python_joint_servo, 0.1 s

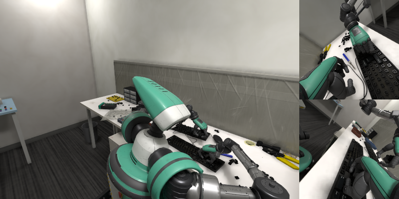R joints 102 33 -92 96 119 -54 -55, 481 50 18, -3 14 -99, -28 95 14, 9, tips 17 30 106, 18 65 108, 6 43 74, -10 40 66, -21 39 60. L joints 111 66 -89 106 108 -59 -28, 549 190 85, 0 -1 -100, -45 89 -1, 10, tips 18 -30 106, 18 -65 107, 6 -44 74, -10 -40 66, -21 -39 59. Torso joints 108. Base. Camera -137 -554 702, 36 87 -33, 92 -38 -1
right.servo_j([1.783, 0.568, -1.597, 1.682, 2.081, -0.950, -0.965])
right.gripper.move(0.009)
right.move_thumb(0.017, 0.030, 0.106)
right.move_index(0.018, 0.065, 0.108)
right.move_middle(0.006, 0.043, 0.074)
right.move_ring(-0.010, 0.040, 0.066)
right.move_little(-0.021, 0.039, 0.060)
left.servo_j([1.935, 1.159, -1.547, 1.850, 1.892, -1.034, -0.488])
left.gripper.move(0.010)
left.move_thumb(0.018, -0.030, 0.106)
left.move_index(0.018, -0.065, 0.107)
left.move_middle(0.006, -0.044, 0.074)
left.move_ring(-0.010, -0.040, 0.066)
left.move_little(-0.021, -0.039, 0.059)
torso.move(0.108)
base.move(0.000, 0.000, 0.000)

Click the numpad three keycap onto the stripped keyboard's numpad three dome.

right.servo_j([1.757, 0.561, -1.612, 1.663, 2.075, -0.932, -0.993])
right.move_thumb(0.018, 0.029, 0.106)
left.servo_j([1.932, 1.156, -1.548, 1.844, 1.894, -1.033, -0.492])
left.move_index(0.017, -0.064, 0.108)
left.move_ring(-0.010, -0.040, 0.065)
